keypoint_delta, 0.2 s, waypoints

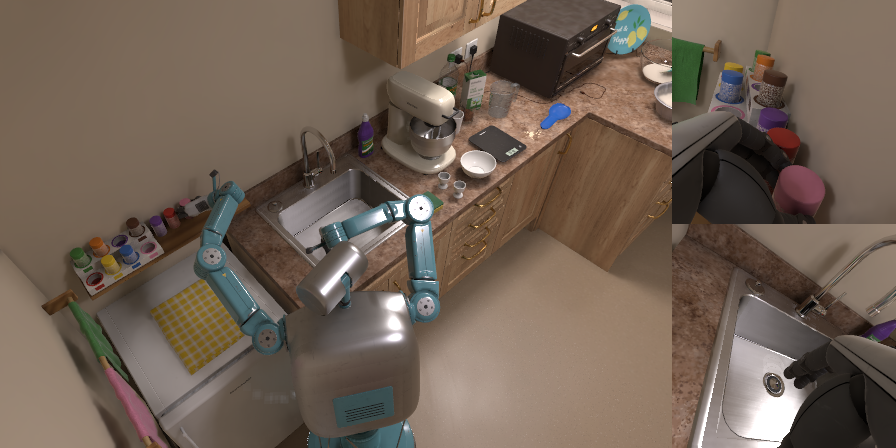R -111 1325 1046, 0 100 0, -20 0 98, 96, tips 15 -12 123, 21 106 124, 4 106 125. L -631 1259 1223, -61 55 57, 68 0 73, 35, tips 15 -20 124, 22 -70 125, 4 -70 126. Base. Camera 2399, -5 75 66, 100 6 0

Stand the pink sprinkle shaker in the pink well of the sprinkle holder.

R500500500 L503479494489501489509501510t501487498i500508499m500505499 B500500500
